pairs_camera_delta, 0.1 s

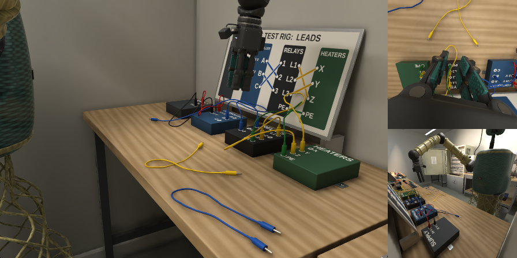R 124 -129 923, -14 95 27, -20 -30 93, 28. Base. Camera 1230, 0 -95 -30

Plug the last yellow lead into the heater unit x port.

position x=-5 y=+5 z=-10 rotation rx=-1.1 ry=-14.6 rz=-1.1 | base forward=+0 left=+0 turn_left=+0.0
